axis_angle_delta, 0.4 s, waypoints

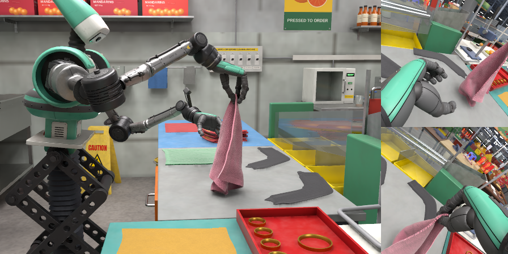R 588 -256 1111, 19 4 -98, 97 14 19, 0, tips 14 39 125, 22 49 125, 7 51 126, -12 47 122, -28 49 110. L 534 -40 961, -6 -88 -46, -99 10 -6, 54, tips 15 -12 124, 21 -82 125, 4 -82 125, -12 -82 122, -27 -85 109. Base. Camera 349 -1511 1240, 7 98 -17, 100 -7 0

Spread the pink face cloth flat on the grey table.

right position: 1.5 0.7 2.3; rotation: -0.18 0.18 -0.97 8.1; thumb: 0.6 4.1 -2.3; index: -0.4 -2.2 -1.2; middle: -0.2 -1.2 -0.7; ring: 0.0 0.0 0.0; little: 0.0 0.1 0.0
left position: 0.7 -0.8 -0.8; rotation: -0.78 0.33 0.53 10.3; gripper: 5.5; thumb: 0.0 0.0 0.0; index: 0.0 0.0 0.0; ring: 0.0 0.0 0.0; little: 0.0 0.0 0.0
base: 0.0 0.0 0.0
